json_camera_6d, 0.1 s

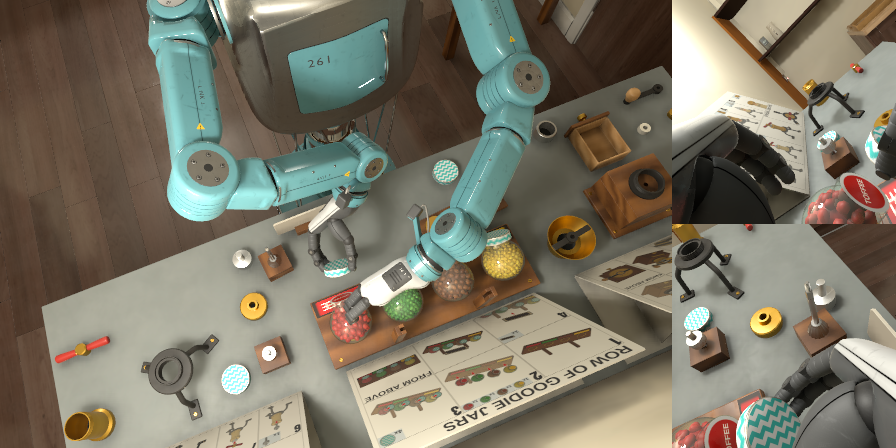R 2 78 936, 25 94 25, -80 5 60, 49, tips 15 13 124, 21 78 125, 4 77 125. L 54 146 877, -25 53 81, 80 -36 48, 45, tips 15 -17 124, 21 -76 125, 4 -77 125. Base. Camera 1853, -6 -35 -94
{"right": {"position": [0.002, 0.078, 0.936], "rotation": [-0.553, 0.346, -0.758, -0.796, 0.051, 0.603], "gripper": 0.049, "thumb": [0.015, 0.013, 0.124], "index": [0.021, 0.078, 0.125], "middle": [0.004, 0.077, 0.125]}, "left": {"position": [0.054, 0.146, 0.877], "rotation": [-0.547, -0.769, 0.331, 0.799, -0.363, 0.479], "gripper": 0.045, "thumb": [0.015, -0.017, 0.124], "index": [0.021, -0.076, 0.125], "middle": [0.004, -0.077, 0.125]}, "base": [0.000, 0.000, 0.000]}

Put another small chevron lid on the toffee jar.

{"right": {"position": [-0.001, 0.102, 0.932], "rotation": [-0.505, 0.313, -0.804, -0.826, 0.095, 0.555], "gripper": 0.035, "thumb": [0.016, 0.034, 0.121], "index": [0.021, 0.065, 0.123], "middle": [0.004, 0.069, 0.123]}, "left": {"position": [0.041, 0.161, 0.894], "rotation": [-0.552, -0.772, 0.316, 0.792, -0.367, 0.488], "gripper": 0.045, "thumb": [0.016, -0.016, 0.124], "index": [0.021, -0.077, 0.125], "middle": [0.004, -0.077, 0.125]}, "base": [0.000, 0.000, 0.000]}
